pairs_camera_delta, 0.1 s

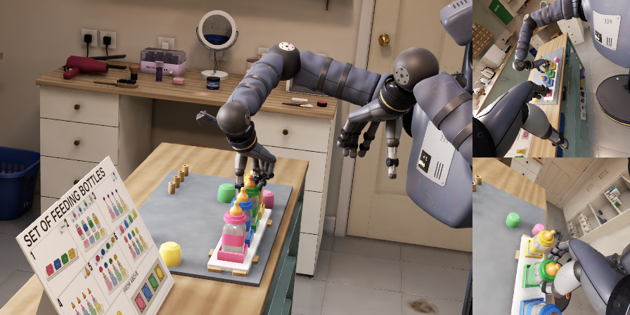R 31 72 1877, -8 95 32, 60 -21 77, 47, tips 15 15 124, 24 77 125, 6 77 125, -10 40 66, -21 39 60. L 253 7 1437, -8 95 32, 36 32 -88, 96, tips 15 12 123, 21 -106 124, 4 -106 125, -13 -107 122, -28 -104 102. Camera 784, 7 -95 -32

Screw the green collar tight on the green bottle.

R: position x=-1 y=+1 z=+1 rotation rx=+0.0 ry=-0.4 rz=-0.2 grip=-6 thumb thumb_x=+0 thumb_y=+1 thumb_z=+0 index index_x=+0 index_y=-4 index_z=+0 middle middle_x=+0 middle_y=-3 middle_z=+0 ring ring_x=+0 ring_y=-1 ring_z=+0 little little_x=+0 little_y=+0 little_z=+0 | L: position x=-1 y=-1 z=+1
